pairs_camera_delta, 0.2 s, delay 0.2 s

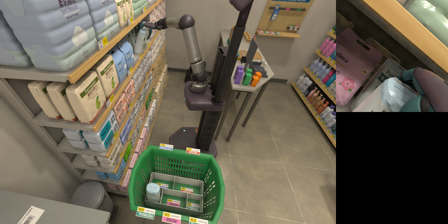R -216 -668 1374, -58 51 63, -80 -52 -31, 82, tips 15 -1 124, 21 96 125, 4 96 125, -12 97 122, -28 100 105. Base. Camera 1702, 2 -72 -69

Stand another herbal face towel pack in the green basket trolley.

position x=+19 y=+3 z=-2 rotation rx=-1.3 ry=+4.6 rz=-4.8 grip=-36 thumb thumb_x=+0 thumb_y=+12 thumb_z=+0 index index_x=+0 index_y=-14 index_z=+0 middle middle_x=+0 middle_y=-13 middle_z=+0 ring ring_x=+0 ring_y=-13 ring_z=+0 little little_x=+0 little_y=+6 little_z=-4 | base forward=+0 left=+0 turn_left=+0.0
